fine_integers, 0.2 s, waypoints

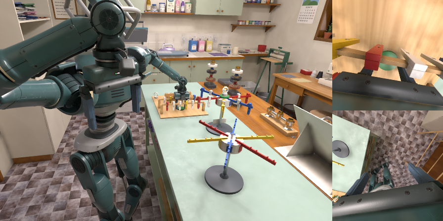R 331 -344 1290, -1 0 -100, -35 -94 0, 110. L 172 650 863, 0 0 -100, 82 57 0, 57. Base. Camera 602 -693 1511, -34 83 -44, 92 39 3
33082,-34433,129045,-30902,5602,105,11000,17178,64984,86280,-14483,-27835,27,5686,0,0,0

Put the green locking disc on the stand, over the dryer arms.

33096,-34431,128988,-30903,5602,104,11000,17282,64932,93737,-14518,-27897,61,4494,-31,26,-1
